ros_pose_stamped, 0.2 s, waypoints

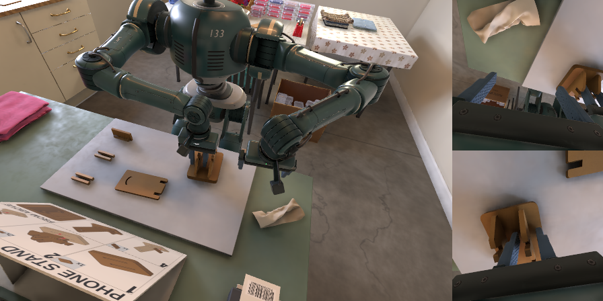R 371 101 865, -1 0 -100, 13 -99 0, 31. L 399 302 949, -35 -4 -94, 12 -99 0, 110. Base. Camera 803 278 1418, -67 -14 -73, -29 95 9
right_pose: {position: {x: 0.3709, y: 0.1007, z: 0.8651}, orientation: {x: 0.998, y: 0.063, z: -0.004, w: 0.001}}
right_gripper: {position: 0.0308}
left_pose: {position: {x: 0.3987, y: 0.3018, z: 0.9492}, orientation: {x: 0.982, y: 0.060, z: -0.177, w: 0.011}}
left_gripper: {position: 0.1100}
base: {forward: 0.0000, left: 0.0000, turn_left: 0.000}

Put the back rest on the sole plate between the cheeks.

right_pose: {position: {x: 0.3752, y: 0.0940, z: 0.9193}, orientation: {x: 0.998, y: 0.063, z: -0.002, w: 0.003}}
right_gripper: {position: 0.0335}
left_pose: {position: {x: 0.3987, y: 0.3012, z: 0.9496}, orientation: {x: 0.982, y: 0.061, z: -0.179, w: 0.010}}
base: {forward: -0.0007, left: -0.0001, turn_left: 0.000}
